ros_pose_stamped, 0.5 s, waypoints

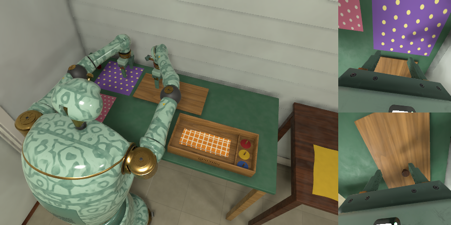R 684 -97 111, 0 -1 -100, 100 -6 0, 74. L 694 113 116, 0 0 -100, 100 -5 0, 74. Base. Camera -164 -422 1035, 57 18 -80, 33 -94 3
right_pose: {position: {x: 0.6837, y: -0.0973, z: 0.1114}, orientation: {x: 0.729, y: 0.685, z: -0.003, w: 0.001}}
right_gripper: {position: 0.0738}
left_pose: {position: {x: 0.6941, y: 0.1129, z: 0.1155}, orientation: {x: 0.724, y: 0.690, z: -0.001, w: 0.002}}
left_gripper: {position: 0.0739}
base: {forward: 0.0000, left: 0.0000, turn_left: 0.000}

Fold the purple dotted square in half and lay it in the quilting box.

right_pose: {position: {x: 0.6836, y: -0.0973, z: 0.1118}, orientation: {x: 0.729, y: 0.685, z: -0.003, w: 0.001}}
left_pose: {position: {x: 0.6941, y: 0.1130, z: 0.1153}, orientation: {x: 0.724, y: 0.690, z: -0.001, w: 0.002}}
base: {forward: 0.0288, left: 0.0844, turn_left: 0.056}
